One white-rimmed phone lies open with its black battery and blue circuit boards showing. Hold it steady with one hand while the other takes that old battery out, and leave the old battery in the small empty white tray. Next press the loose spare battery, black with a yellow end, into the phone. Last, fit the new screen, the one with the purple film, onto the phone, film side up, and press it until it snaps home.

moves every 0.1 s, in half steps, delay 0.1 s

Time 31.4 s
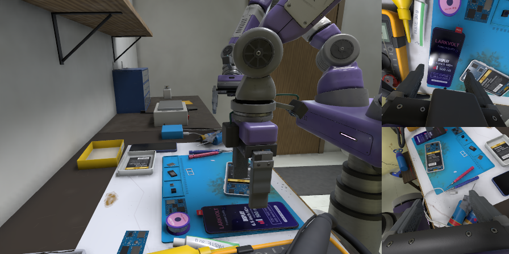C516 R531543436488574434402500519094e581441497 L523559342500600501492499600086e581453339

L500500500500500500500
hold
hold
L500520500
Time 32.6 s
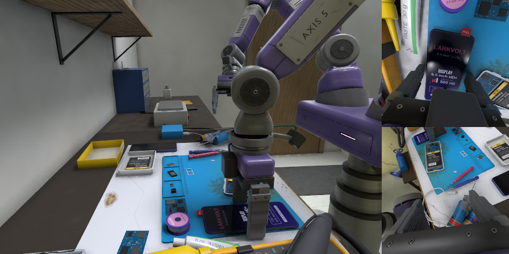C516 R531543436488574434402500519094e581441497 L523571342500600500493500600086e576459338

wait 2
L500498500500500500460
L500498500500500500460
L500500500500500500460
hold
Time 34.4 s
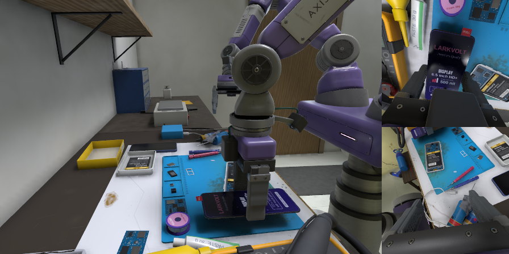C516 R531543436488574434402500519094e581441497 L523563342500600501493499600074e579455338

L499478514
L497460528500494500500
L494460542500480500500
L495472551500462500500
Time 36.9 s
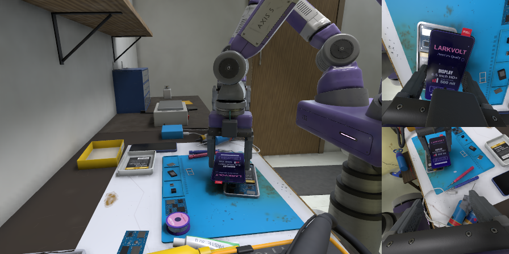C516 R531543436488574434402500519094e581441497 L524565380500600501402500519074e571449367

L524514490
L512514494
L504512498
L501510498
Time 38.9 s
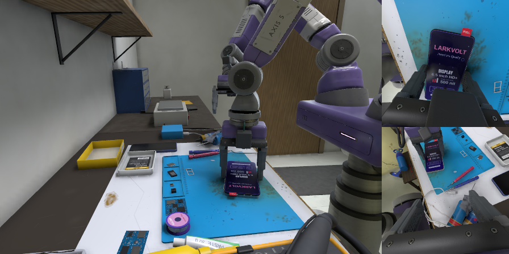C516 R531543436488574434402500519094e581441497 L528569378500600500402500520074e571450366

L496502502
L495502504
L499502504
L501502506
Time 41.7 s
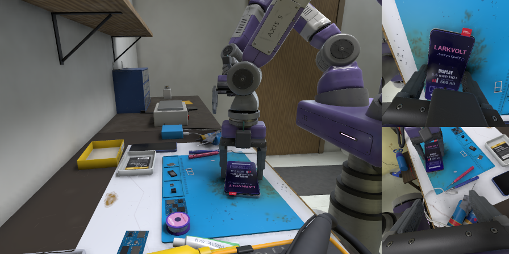C516 R531543436488574434402500519094e581441497 L528569378500600500402500520074e571450367

L504502495
L502502494
L498502493
L494502495
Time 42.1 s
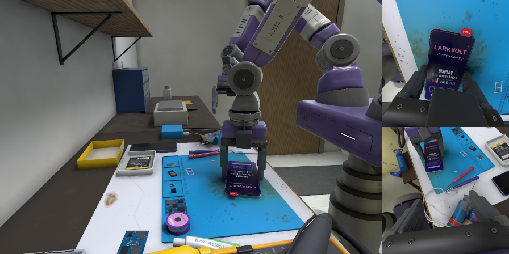C516 R531543436488574434402500519094e581441497 L528569378501600500402500519074e571450367

L493502500
L493502502
L495502506
L497502508
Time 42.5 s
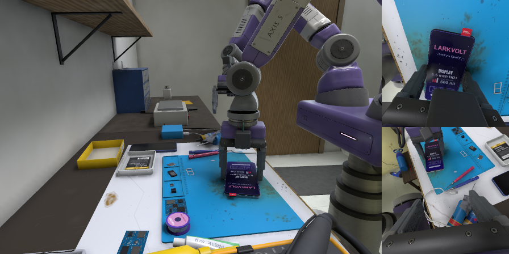C516 R531543436488574434402500519094e581441497 L528569378501600500402501519074e570450367

L501502508
L502502504
L501502498
L502502497
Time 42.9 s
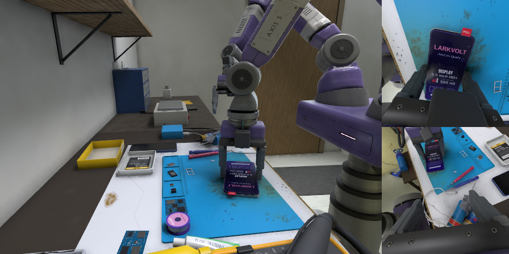C516 R531543436488574434402500519094e581441497 L528569379500600500402500519074e570450367

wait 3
L501500498500500500510
L501500498500500500507
hold
hold
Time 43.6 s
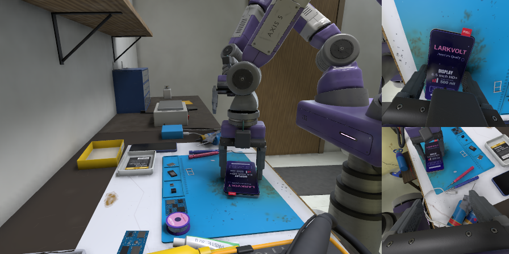C516 R531543436488574434402500519094e581441497 L528569378500600500402500519083e570450367

hold
L500492500
L500486500500500500467
hold
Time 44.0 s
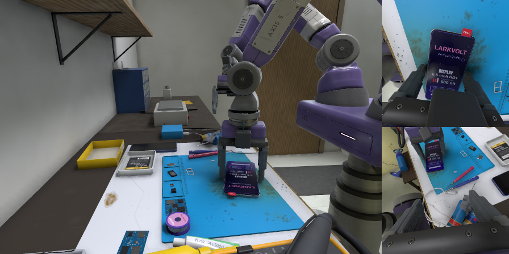C516 R531543436488574434402500519094e581441497 L528568378500600500402500519074e571449367

L500498500
hold
hold
hold
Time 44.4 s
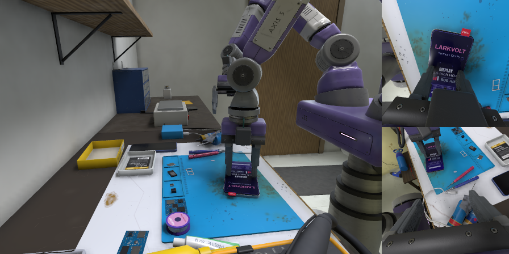C516 R531543436488574434402500519094e581441497 L528568378500600500402500519048e571449367

L500504500
L500512500
L500516500
L500514500
hold
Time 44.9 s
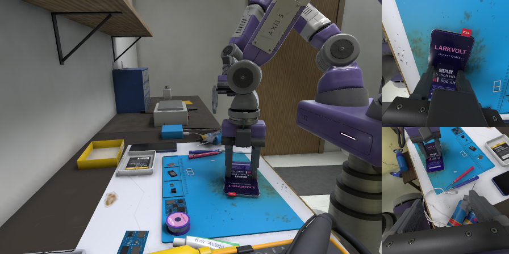C516 R531543436488574434402500519094e581441497 L528569378500600500402500519048e571450367

hold
L500512500
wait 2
L500510500
L500508500
L501506498
L501504498
L502504497
L502504494500498500500
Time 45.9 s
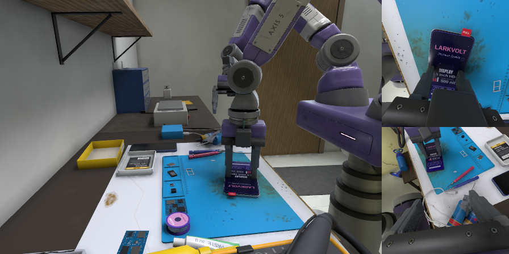C516 R531543436488574434402500519094e581441497 L528569378500600500402500519048e571450367

hold
hold
L501502498
hold
L501504498
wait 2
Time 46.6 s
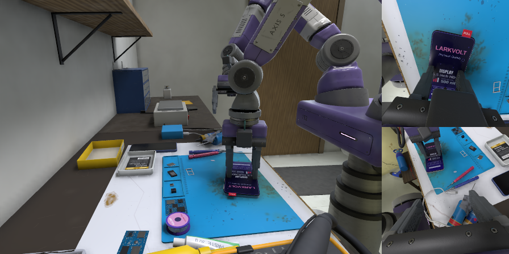C516 R531543436488574434402500519094e581441497 L528569378500600500402500519048e571449367

hold
L505504496
L504504498
L496504499
hold
L500502500
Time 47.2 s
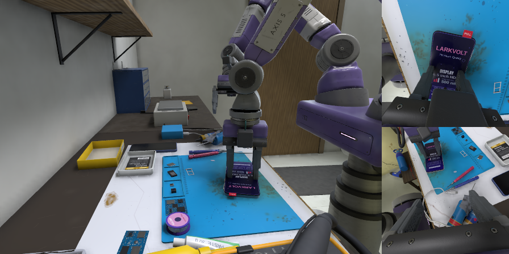C516 R531543436488574434402500519094e581441497 L528569377500600500402500518048e571450367

hold
L502502504
L500504503
L498504496
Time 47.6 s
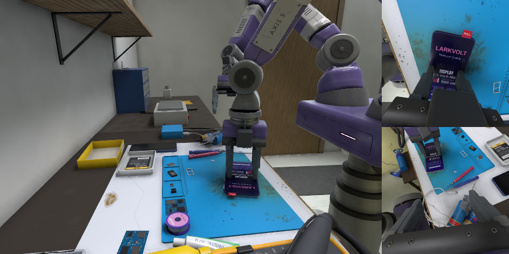C516 R531543436488574434402500519094e581441497 L528569378500600500402500518048e571449367

L499502494
L501502498
L502504501
hold
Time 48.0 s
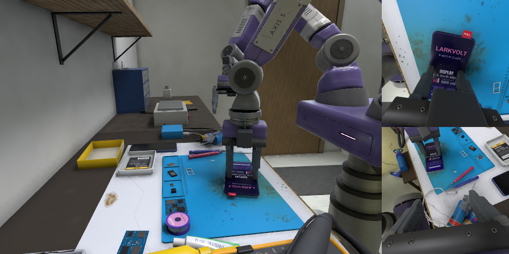C516 R531543436488574434402500519094e581441497 L528569377500600500402500519048e571449367

L500502500
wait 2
L500504503
L501504506
L501502506
L503502502
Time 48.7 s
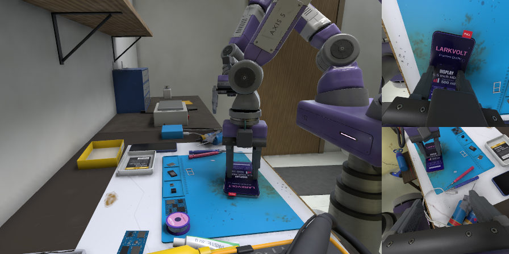C516 R531543436488574434402500519094e581441497 L529569378500600500402500518048e571449367

L504502498
L502502494
L499502492
L496502495
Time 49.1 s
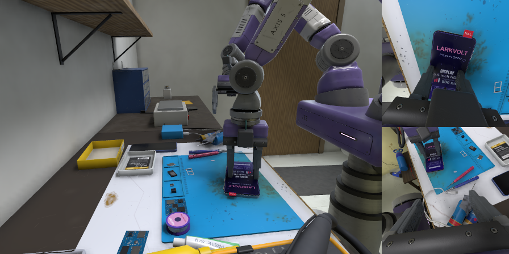C516 R531543436488574434402500519094e581441497 L529569377500600500402500519048e571449367

L494504498
L493502500
L493502502
L495502506
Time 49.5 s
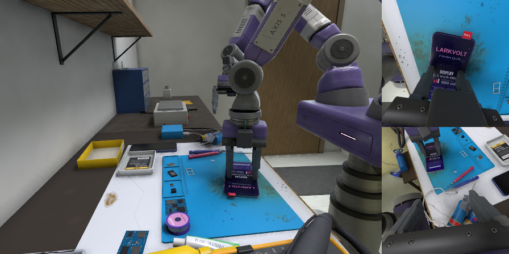C516 R531543436488574434402500519094e581441497 L528569377500600500402500519047e571450367

L497504508
L502502507
L505502504
L502502497
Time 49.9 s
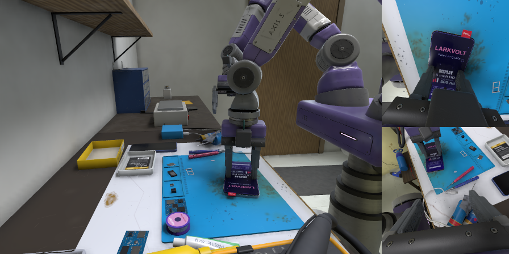C516 R531543436488574434402500519094e581441497 L528569378500600500402500518048e571449367

hold
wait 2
L500504497
L500508500
L500514500
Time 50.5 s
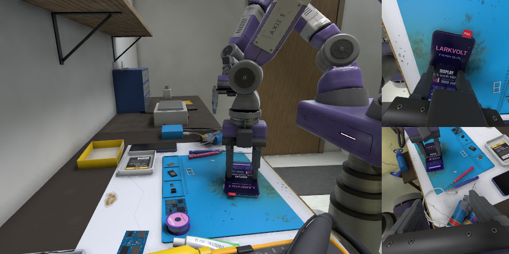C516 R531543436488574434402500519094e581441497 L528569378500600500402500519048e571449367

L501516498
L501518498500498500500
hold
hold
hold
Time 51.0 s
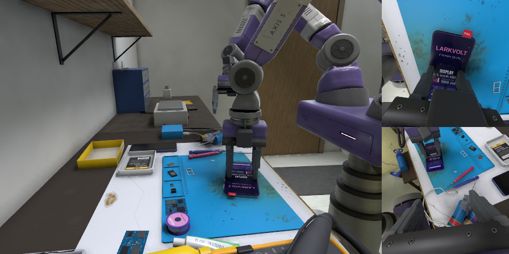C516 R531543436488574434402500519094e581441497 L528569378500600500402500518048e571449367

L501520498
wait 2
L501516498
L500512500500500500500
L502510501
L500510503
hold
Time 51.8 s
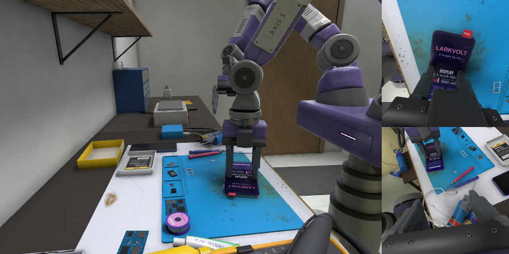C516 R531543436488574434402500519094e581441497 L528569378500600500402500518048e571449367

L502510504500498500500
L501510506
L501512506
hold
hold
L501510506
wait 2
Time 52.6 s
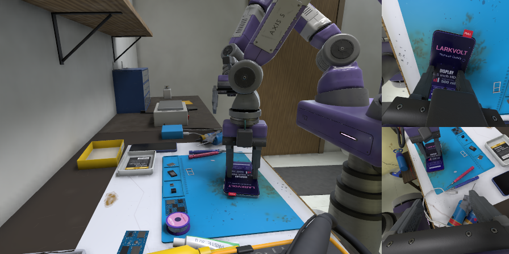C516 R531543436488574434402500519094e581441497 L528569378500600500402500518048e571449368

L500488503501498498540
L503464502501498498540
L511432498500500500540
L524416498499500502538
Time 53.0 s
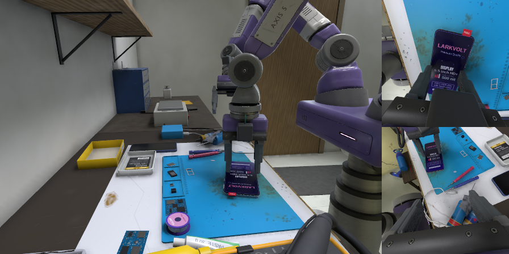C516 R531543436488574434402500519094e581441497 L530561378500600500401500517071e576444367

L532420496
L537432500
L532448501501500498500
L524464500
